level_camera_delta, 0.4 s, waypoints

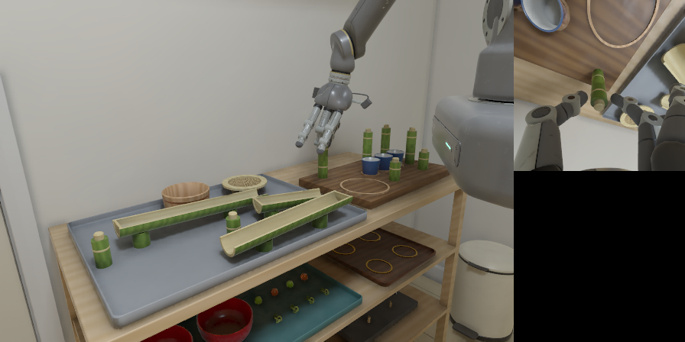R 191 220 1005, -20 98 6, -49 -5 -87, 40, tips 0 -33 176, 30 119 162, 0 30 178, -30 121 160. Base. Camera 355, -1 29 96, 100 4 0

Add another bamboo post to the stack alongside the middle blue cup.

R499497499500500500501t500500500i500505495m500500500r500504496 B500500500
